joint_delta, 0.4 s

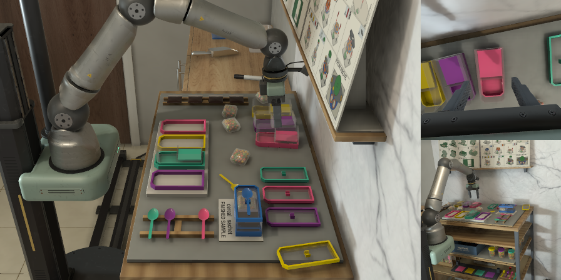R joints 1 31 2 82 -1 61 7, 639 6 100, 12 0 -99, -10 -100 -1, 73. Torso joints 418. Base. Camera 458 -1236 799, -1 85 -53, 100 1 0

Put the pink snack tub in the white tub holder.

R498517499500500486504500
